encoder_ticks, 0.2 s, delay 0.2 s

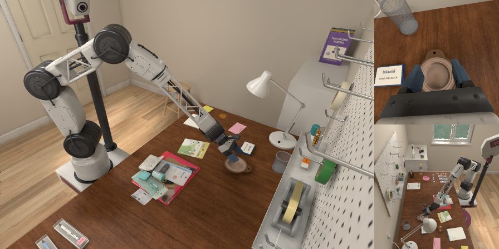R joints -38 -11 66 85 76 -25 127, 700 438 91, 77 9 -63, 12 -99 0, 62. Camera 961 -424 901, -46 67 -58, 82 57 1
1614,1924,2803,3010,2908,1767,3491,62

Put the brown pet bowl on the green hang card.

1641,2018,2771,2931,2921,1774,3465,68
